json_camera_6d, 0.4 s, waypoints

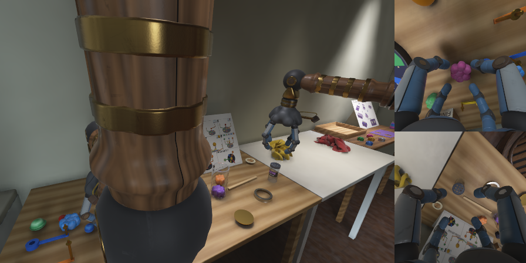R 366 58 824, -4 91 41, -95 10 -31, 90, tips 0 -55 179, 55 0 179, 0 55 179, -55 0 178. L -283 272 609, -4 94 33, -60 24 -76, 71, tips 0 46 179, 45 0 179, 0 -45 179, -46 0 179. Base. Camera 516, 4 -94 -33
{"right": {"position": [0.366, 0.058, 0.824], "rotation": [0.322, 0.403, -0.856, -0.946, 0.095, -0.311], "gripper": 0.090, "thumb": [0.000, -0.055, 0.179], "index": [0.055, 0.000, 0.179], "middle": [0.000, 0.055, 0.179], "ring": [-0.055, 0.000, 0.178]}, "left": {"position": [-0.283, 0.272, 0.609], "rotation": [0.799, 0.227, -0.557, -0.600, 0.238, -0.764], "gripper": 0.071, "thumb": [0.000, 0.046, 0.179], "index": [0.045, 0.000, 0.179], "middle": [0.000, -0.045, 0.179], "ring": [-0.046, 0.000, 0.179]}, "base": [0.000, 0.000, 0.000]}

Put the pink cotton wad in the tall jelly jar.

{"right": {"position": [0.367, 0.058, 0.824], "rotation": [0.324, 0.402, -0.856, -0.945, 0.095, -0.313], "gripper": 0.089, "thumb": [0.000, -0.054, 0.179], "index": [0.055, 0.000, 0.179], "middle": [0.000, 0.055, 0.179], "ring": [-0.055, 0.000, 0.178]}, "left": {"position": [-0.284, 0.284, 0.613], "rotation": [0.795, 0.241, -0.557, -0.605, 0.242, -0.759], "gripper": 0.072, "thumb": [0.000, 0.046, 0.179], "index": [0.045, 0.000, 0.179], "middle": [0.000, -0.045, 0.179], "ring": [-0.046, 0.000, 0.179]}, "base": [0.000, 0.000, 0.000]}
